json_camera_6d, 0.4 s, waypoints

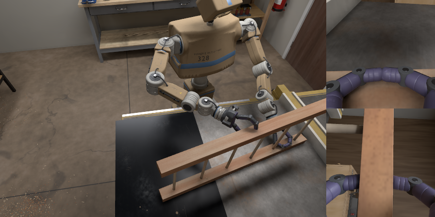R 377 93 822, 80 43 -42, -3 -67 -74, 29, tips 0 -28 130, 0 18 130. L 648 204 1069, 34 91 -24, -93 29 -24, 0, tips 0 7 128, 0 -3 129. Base. Camera 987, -2 -66 -75
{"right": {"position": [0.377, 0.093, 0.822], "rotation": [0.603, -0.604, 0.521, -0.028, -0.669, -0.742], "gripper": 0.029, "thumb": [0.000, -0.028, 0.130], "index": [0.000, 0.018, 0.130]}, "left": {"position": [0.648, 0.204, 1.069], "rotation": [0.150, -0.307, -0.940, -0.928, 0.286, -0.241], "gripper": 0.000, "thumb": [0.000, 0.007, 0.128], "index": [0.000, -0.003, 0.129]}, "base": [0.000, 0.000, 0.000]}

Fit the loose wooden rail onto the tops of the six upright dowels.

{"right": {"position": [0.377, 0.105, 0.838], "rotation": [0.603, -0.605, 0.520, -0.030, -0.669, -0.743], "gripper": 0.014, "thumb": [0.000, -0.006, 0.118], "index": [0.000, -0.009, 0.112]}, "left": {"position": [0.649, 0.210, 1.081], "rotation": [0.147, -0.295, -0.944, -0.927, 0.292, -0.236], "gripper": 0.000, "thumb": [0.000, -0.010, 0.115], "index": [0.000, 0.023, 0.107]}, "base": [0.000, 0.000, 0.000]}
